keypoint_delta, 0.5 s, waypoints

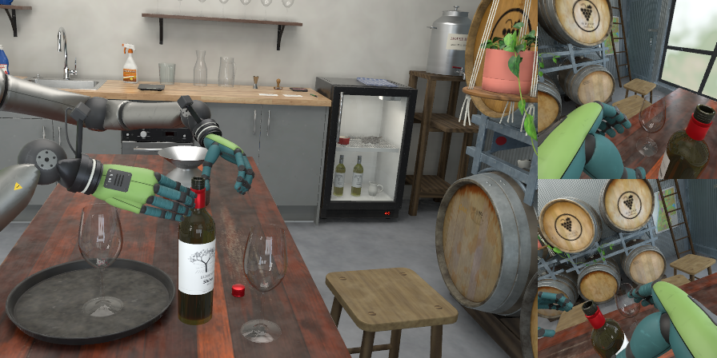R -176 328 940, 36 56 75, 93 -10 -36, 96, tips 15 -12 123, 21 106 124, 4 106 125, -13 107 122, -28 104 102. L -80 365 1137, -6 76 -65, -95 15 26, 60, tips 15 -9 124, 21 -84 126, 4 -84 125, -13 -85 122, -28 -87 109. Camera 1425, 2 29 96, 100 -6 0

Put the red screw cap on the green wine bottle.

R532550487477503495480526501 L523528472500538587493539545t500501500i500500500r500501500l500500500
